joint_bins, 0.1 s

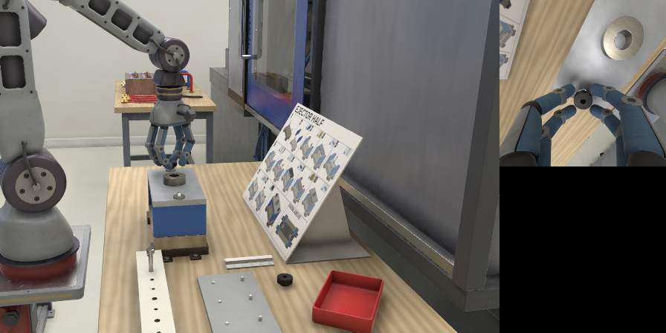R joints -16 -8 132 1 56 164, 611 90 1003, 0 1 -100, -85 -52 -1, 21, tips 19 -18 146, 18 19 147, -18 19 146, -18 -18 147. Torso joints 322. Base. Camera 504 -1166 1353, 23 93 -28, 97 -23 2

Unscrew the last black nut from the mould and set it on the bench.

128 128 128 128 128 128 34 128 131 128 128 124 128 128 126 128 128 131 128 128 128 128 128
